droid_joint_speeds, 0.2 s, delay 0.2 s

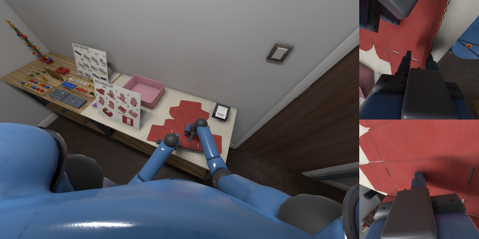R joints -21 13 78 19 -77 20, 504 24 16, 10 38 -92, 0 -92 -38, 0. L joints -27 -12 116 -8 -87 -64, 397 89 67, 32 0 -95, -95 1 -32, 40. Torso joints 676. Base. Camera 95 11 849, 53 9 -84, 16 -99 0

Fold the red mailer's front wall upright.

[0.00, 0.01, -0.01, 0.00, 0.00, -0.01, 1.00, 0.21, 0.39, -0.32, 0.39, -0.79, -0.23, 1.00, 0.000, 0.000, 0.000, 0.00]
